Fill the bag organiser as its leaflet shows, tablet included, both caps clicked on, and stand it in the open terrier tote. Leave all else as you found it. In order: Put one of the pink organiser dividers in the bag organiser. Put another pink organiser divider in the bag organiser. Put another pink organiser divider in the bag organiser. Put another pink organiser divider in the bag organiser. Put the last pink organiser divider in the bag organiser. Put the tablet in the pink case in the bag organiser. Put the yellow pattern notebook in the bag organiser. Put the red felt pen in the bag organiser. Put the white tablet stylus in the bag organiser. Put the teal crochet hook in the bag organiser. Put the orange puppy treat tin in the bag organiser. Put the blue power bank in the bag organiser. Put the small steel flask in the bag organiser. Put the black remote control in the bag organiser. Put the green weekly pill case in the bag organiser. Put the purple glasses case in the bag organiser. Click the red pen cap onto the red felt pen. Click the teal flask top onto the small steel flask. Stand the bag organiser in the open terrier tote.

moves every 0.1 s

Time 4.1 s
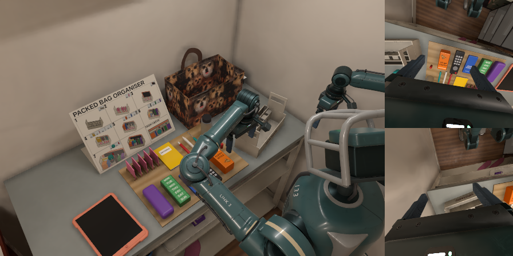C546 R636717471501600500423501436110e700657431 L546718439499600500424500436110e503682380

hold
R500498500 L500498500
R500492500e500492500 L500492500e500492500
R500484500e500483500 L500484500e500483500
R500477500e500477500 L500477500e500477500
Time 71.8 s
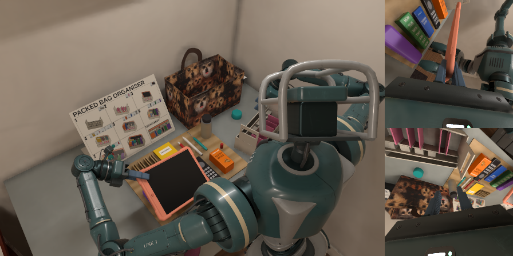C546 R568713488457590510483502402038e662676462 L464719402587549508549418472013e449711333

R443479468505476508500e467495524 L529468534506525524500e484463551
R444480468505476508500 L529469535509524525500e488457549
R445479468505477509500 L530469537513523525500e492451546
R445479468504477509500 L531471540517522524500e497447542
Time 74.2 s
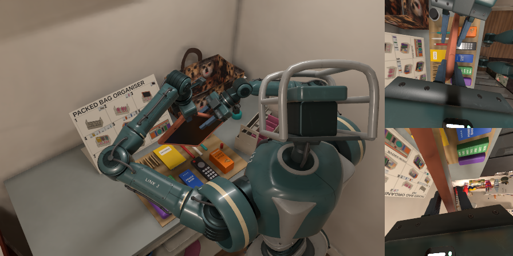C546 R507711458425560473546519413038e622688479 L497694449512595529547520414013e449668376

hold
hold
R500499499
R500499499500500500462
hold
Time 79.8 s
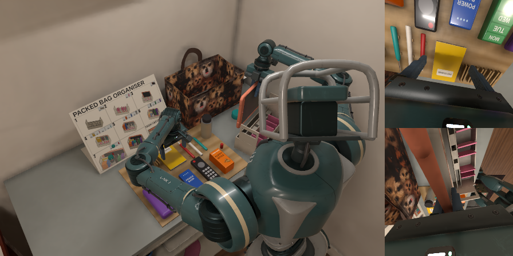C546 R571717511486597481579499438014e637675477 L480759461500600500422499437102e462694389

hold
R500498499500500500500
hold
hold
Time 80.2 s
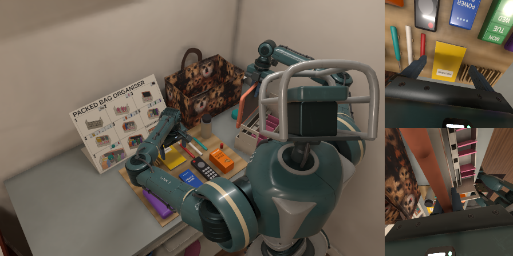C546 R571717510486597482579500438014e638675476 L480759461500600500422499437102e462694389

R505500495 L500509500
R510502490501500499500 L499518500501499500500
R510504491 L499523500e503508500
R505506495 L499520500
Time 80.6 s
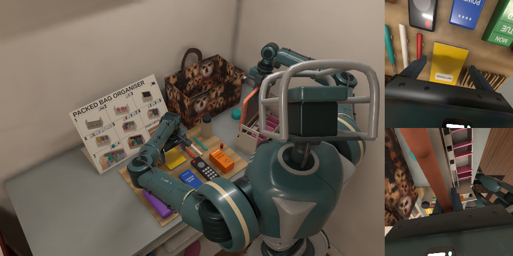C546 R574719507487598482579500438014e641676475 L480766461500600500423500436102e463696389

R501508498 L499513500
R501509499
R501509499
R501509500
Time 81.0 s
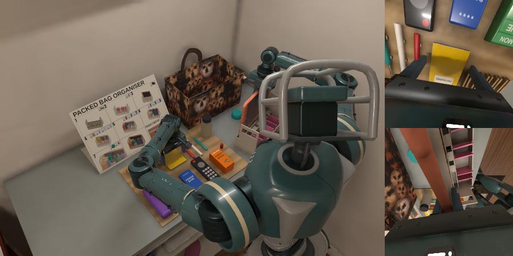C546 R574724507487598482579499438014e642677474 L480768461500600501423500436102e463697389

hold
R500500500
hold
hold
R500507500 L500507500
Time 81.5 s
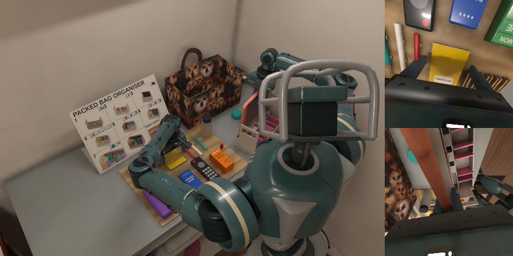C546 R574725507487598482579500438014e642678474 L480768461499600501423500436102e463697389

R500516500500499500500 L501514499
R500522499 L501517499499500501500
R499520500e501504499 L501514499
R499518500e499504500 L501508500
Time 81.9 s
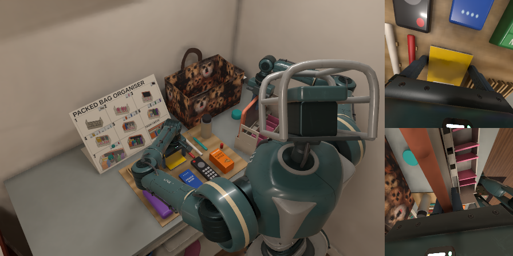C546 R574734507487598482579499439014e642680474 L480775461499600500423499436102e465700390

R499515500e499503500
R499513500e499503500 L500501500
R500511501
R500506501
